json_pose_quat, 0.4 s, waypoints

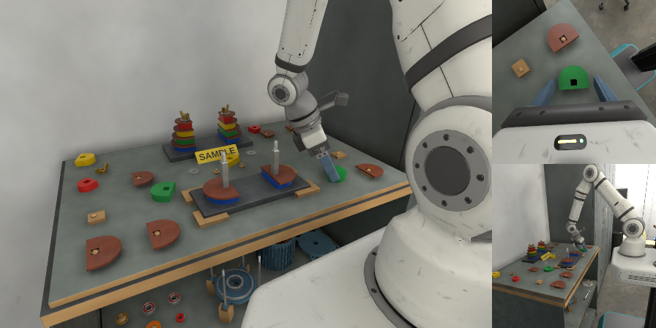R 418 -177 37, -27 -42 -87, -84 54 1, 76. Base. Camera -33 296 372, 78 -42 -46, -48 -88 -1
{"arm": {"position": [0.418, -0.177, 0.037], "rotation": [0.228, 0.463, -0.848, 0.121], "gripper": 0.076}, "base": [0.000, 0.000, 0.000]}

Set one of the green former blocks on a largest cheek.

{"arm": {"position": [0.418, -0.178, 0.029], "rotation": [0.227, 0.464, -0.848, 0.121]}}
